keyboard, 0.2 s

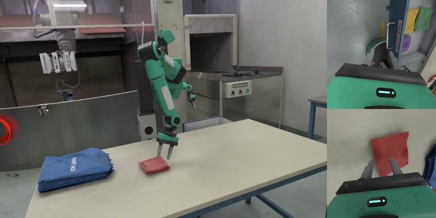R -40 531 1099, -31 92 -23, -86 -37 -34, 50. L 270 530 2152, 15 91 -40, 12 -41 -90, 42. Base. Camera 1383, -2 23 97, 100 7 0

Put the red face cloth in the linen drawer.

R> a3 f15
